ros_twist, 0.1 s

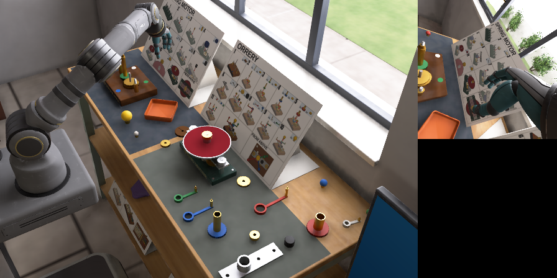R 574 278 210, 0 0 -100, 80 60 0, 51, tips 12 8 104, 20 71 105, 6 71 105. Base. Camera -1 -1002 1043, 38 64 -66, 86 -51 0

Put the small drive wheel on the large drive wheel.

twist: {linear: {x: 0.065, y: -0.226, z: -0.011}, angular: {x: 0.00, y: 0.00, z: 0.00}}
gripper: {position: 0.051}
thumb: {thumb_x: 0.000, thumb_y: 0.000, thumb_z: 0.000}
index: {index_x: 0.000, index_y: 0.000, index_z: 0.000}
middle: {middle_x: 0.000, middle_y: 0.000, middle_z: 0.000}
cmd_vel: {linear: {x: 0.000, y: 0.000}, angular: {z: 0.00}}
